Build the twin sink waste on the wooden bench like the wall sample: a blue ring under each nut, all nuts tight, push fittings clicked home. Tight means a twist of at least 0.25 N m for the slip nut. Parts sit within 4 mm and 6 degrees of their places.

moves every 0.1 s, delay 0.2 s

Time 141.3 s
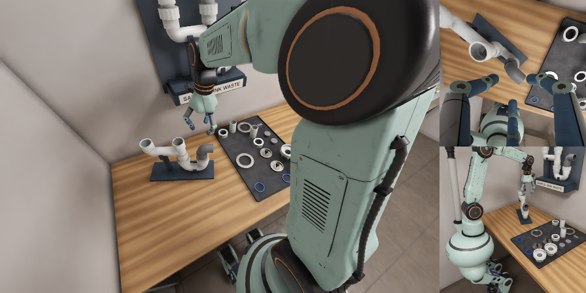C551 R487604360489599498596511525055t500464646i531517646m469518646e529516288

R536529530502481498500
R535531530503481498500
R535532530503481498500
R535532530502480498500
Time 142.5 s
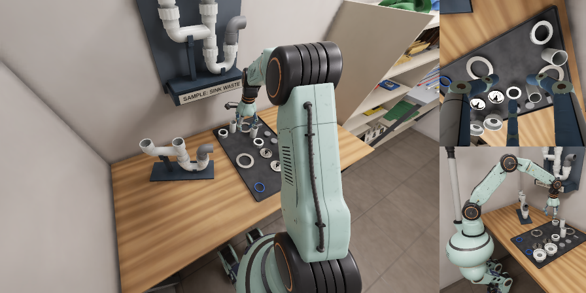C551 R534642399498600499543502590055t500464646i531517646m469518646e538542324

R531515527501491499500
R522508519501496500500
R513502511
R505500504
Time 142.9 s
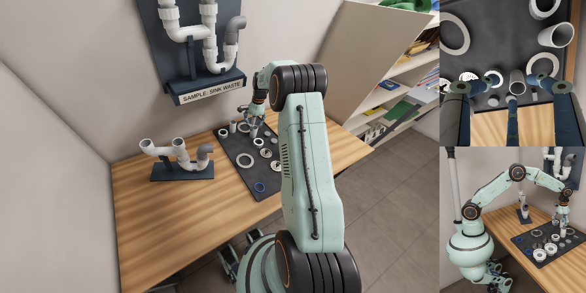C551 R549650411500600499527501596055t500464646i531517646m469518646e544553333

hold
R499500500500500499500
hold
R500500500
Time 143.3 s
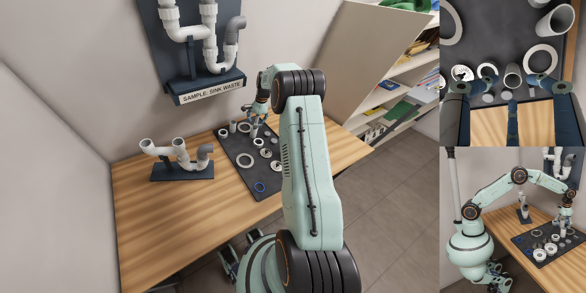C551 R551650413500600500526500596055t500464646i531517646m469518646e544554334

hold
hold
hold
R501506500
R502512500
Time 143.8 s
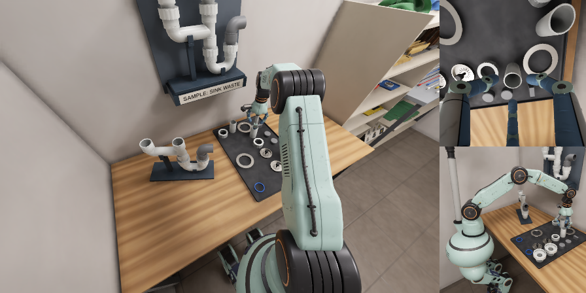C551 R551650413500600500526500597055t500464646i531517646m469518646e544554334

R502519500
R501522500
R500519500
R500513500
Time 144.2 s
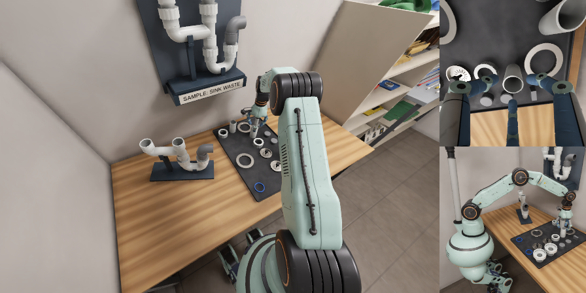C551 R552657413500600500526500597055t500464646i531517646m469518646e545558336

R500506500
R500502499
hold
hold
